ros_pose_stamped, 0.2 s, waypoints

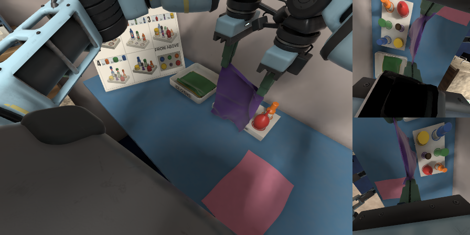R 571 39 207, 0 0 -100, 98 -18 0, 2. L 598 163 230, 0 0 -100, -98 19 0, 2. Base. Head 36 52. Camera 189 44 482, 50 36 -79, 59 -81 0
right_pose: {position: {x: 0.5712, y: 0.0391, z: 0.2069}, orientation: {x: -0.769, y: -0.640, z: 0.000, w: 0.002}}
right_gripper: {position: 0.0018}
left_pose: {position: {x: 0.5982, y: 0.1625, z: 0.2303}, orientation: {x: -0.638, y: 0.770, z: -0.002, w: 0.002}}
left_gripper: {position: 0.0018}
base: {forward: 0.0000, left: 0.0000, turn_left: 0.000}
head: {pan: 0.629, tilt: 0.908}

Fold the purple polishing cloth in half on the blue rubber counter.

right_pose: {position: {x: 0.5718, y: 0.0384, z: 0.1979}, orientation: {x: -0.767, y: -0.642, z: 0.001, w: -0.001}}
right_gripper: {position: 0.0000}
left_pose: {position: {x: 0.5983, y: 0.1625, z: 0.2223}, orientation: {x: -0.641, y: 0.768, z: -0.001, w: 0.001}}
left_gripper: {position: 0.0002}
head: {pan: 0.627, tilt: 0.908}
